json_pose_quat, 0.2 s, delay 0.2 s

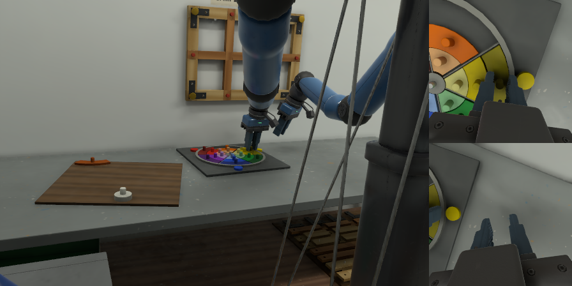R 706 -213 80, 32 21 -92, 54 -84 0, 28. L 668 -73 37, 20 3 -98, 11 -99 -1, 21. Base. Camera -574 552 409, 90 -35 -26, -35 -94 4
{"right": {"position": [0.706, -0.213, 0.080], "rotation": [0.056, -0.941, -0.277, -0.188], "gripper": 0.028}, "left": {"position": [0.668, -0.073, 0.037], "rotation": [0.010, -0.993, -0.057, -0.103], "gripper": 0.021}, "base": [0.000, 0.000, 0.000]}

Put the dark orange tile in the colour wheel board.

{"left": {"position": [0.667, -0.073, 0.046]}}
